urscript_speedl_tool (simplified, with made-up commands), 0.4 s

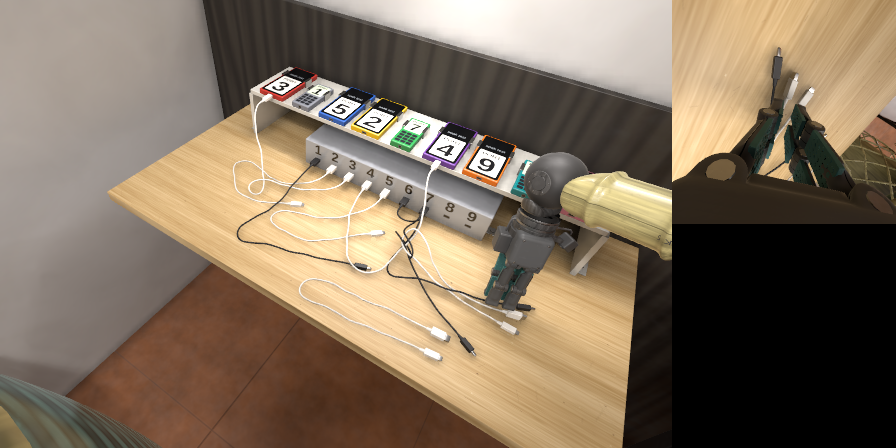R 339 581 376, -8 96 -28, -26 -30 -92, 14. Camera 1427, 4 73 68, 100 -6 0

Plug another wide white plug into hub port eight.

speedl(in_tool([-0.008, -0.013, 0.056, -0.13, -0.01, 0.07]), a=5)
rq_move(255)
